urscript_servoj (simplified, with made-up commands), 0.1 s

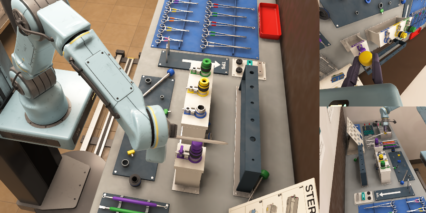R joints 31 28 -2 92 5 93 -74, 521 -167 255, 9 57 -82, -5 82 56, 28. Torso joints 574. Base. Camera 597 -623 917, -12 62 -77, 98 19 0
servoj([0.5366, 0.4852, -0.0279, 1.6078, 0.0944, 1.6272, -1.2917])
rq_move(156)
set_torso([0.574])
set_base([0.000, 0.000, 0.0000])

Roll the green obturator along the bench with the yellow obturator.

servoj([0.4600, 0.4913, -0.1339, 1.5474, 0.1799, 1.6569, -0.9355])
rq_move(255)
